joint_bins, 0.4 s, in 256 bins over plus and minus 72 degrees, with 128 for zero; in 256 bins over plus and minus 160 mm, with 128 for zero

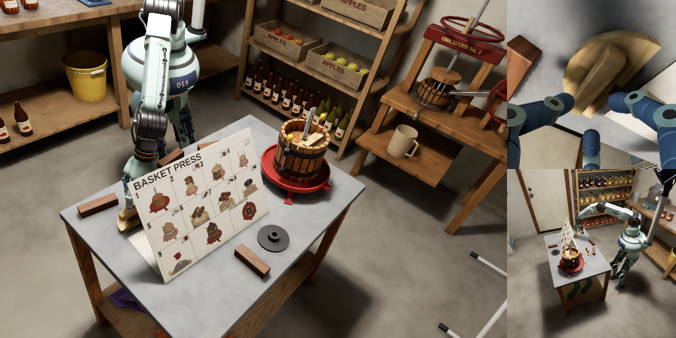R joints 42 68 59 -15 36 -32, 488 -520 814, 5 -32 -95, 100 4 4, 38, tips 0 -27 147, 23 13 147, -23 13 146. Torso joints 314. Base. Camera 1146 -897 1634, -42 62 -66, 74 66 15

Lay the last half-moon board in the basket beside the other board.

128 132 125 127 126 128 68 128 128 128 128 128 128 128 128 128 128 128 128 128
